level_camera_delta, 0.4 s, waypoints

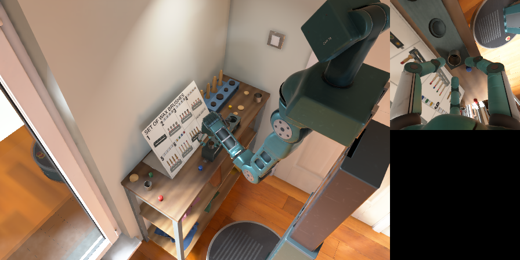R 81 1109 852, -1 100 1, -8 1 -100, 47, tips 0 -31 152, 28 16 152, -28 16 152. Base. Camera 1233, 1 77 64, 100 -1 0

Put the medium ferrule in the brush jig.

R381506397503448499501t500500500i501500500m500500500
